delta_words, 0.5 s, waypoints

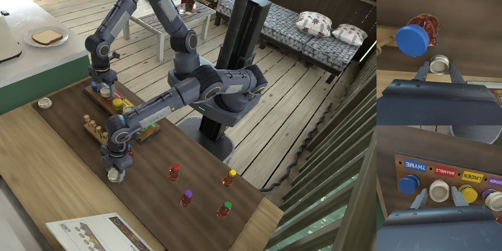R -280 712 775, 0 100 1, 90 0 -44, 61. L -169 767 397, -13 98 -16, 75 -1 -66, 50. Base. Camera 1577, 10 75 65, 99 -13 0

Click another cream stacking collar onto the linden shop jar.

R left 3 up 27 near 1 tipaway 0 L left 2 up 40 away 12 tipaway 0 close 12 B500500500
